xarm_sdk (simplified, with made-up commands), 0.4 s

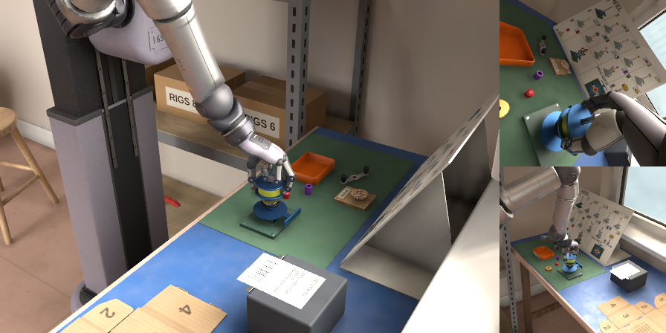R 447 -81 82, 5 -2 -100, 93 36 4, 45, tips 13 9 105, 20 67 105, 5 65 106, -8 34 56. Base. Camera 931 -831 652, -50 70 -51, 82 57 -1
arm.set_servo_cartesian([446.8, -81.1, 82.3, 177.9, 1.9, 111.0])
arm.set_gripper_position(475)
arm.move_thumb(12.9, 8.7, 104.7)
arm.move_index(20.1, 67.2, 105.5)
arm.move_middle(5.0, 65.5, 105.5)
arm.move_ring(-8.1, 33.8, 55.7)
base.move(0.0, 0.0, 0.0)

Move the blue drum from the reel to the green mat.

arm.set_servo_cartesian([446.2, -81.2, 136.9, 178.0, 1.9, 110.7])
arm.set_gripper_position(278)
arm.move_thumb(13.0, 22.0, 103.3)
arm.move_index(19.7, 58.4, 105.0)
arm.move_middle(5.0, 58.6, 104.2)
arm.move_ring(-8.1, 33.8, 52.4)
base.move(-0.1, 0.0, 0.0)
